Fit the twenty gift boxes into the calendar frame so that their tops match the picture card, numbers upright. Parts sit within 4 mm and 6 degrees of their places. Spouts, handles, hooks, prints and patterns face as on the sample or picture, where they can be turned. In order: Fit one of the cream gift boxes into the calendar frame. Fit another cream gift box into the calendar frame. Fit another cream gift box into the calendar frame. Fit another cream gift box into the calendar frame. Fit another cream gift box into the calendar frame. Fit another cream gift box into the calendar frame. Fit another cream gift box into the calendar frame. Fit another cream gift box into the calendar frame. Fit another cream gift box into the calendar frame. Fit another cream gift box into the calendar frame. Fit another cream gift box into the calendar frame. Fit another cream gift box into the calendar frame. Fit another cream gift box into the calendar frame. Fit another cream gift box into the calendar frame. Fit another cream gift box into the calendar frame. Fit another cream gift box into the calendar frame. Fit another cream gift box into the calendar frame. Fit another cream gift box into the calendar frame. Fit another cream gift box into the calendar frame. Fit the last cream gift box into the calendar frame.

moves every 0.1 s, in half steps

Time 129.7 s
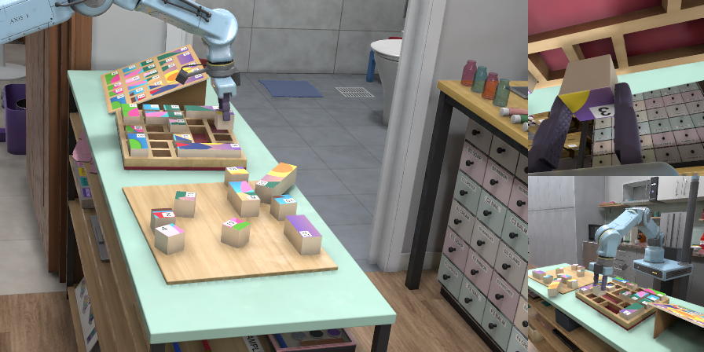C523 R494675748514599503478500598038e418600709

R502528499
R500516500500500500500
R500506500
R500502500
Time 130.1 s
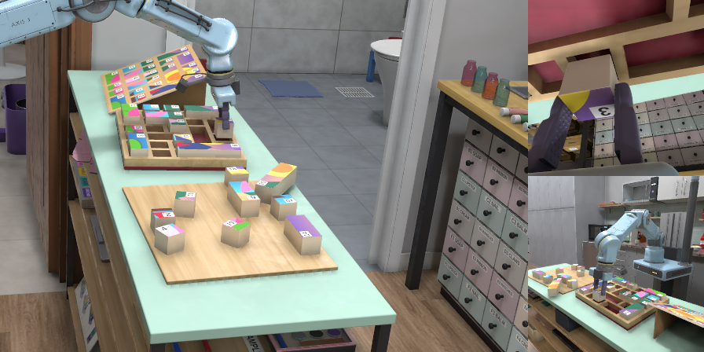C523 R494679748514599503479500598038e419603710

hold
hold
R500502500
R499504498
R498506496
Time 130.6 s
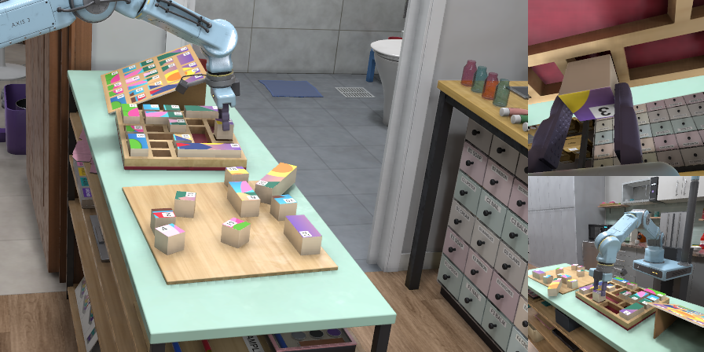C523 R494680748514599503479500598038e419603710

R499506498
R500508500
R500510500
R500510500
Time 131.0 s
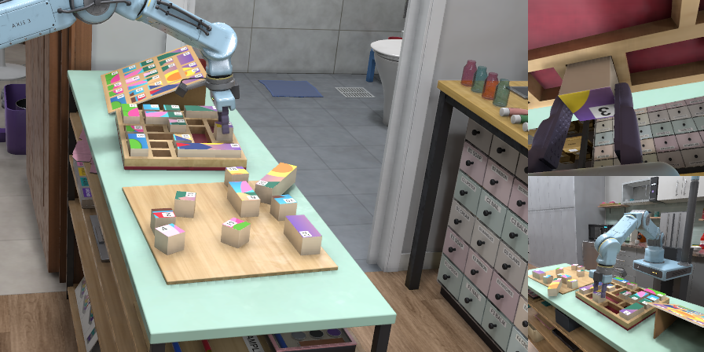C523 R494682748514599503479500598038e419604710

R500510500
R502510499
R502510499
R500510500
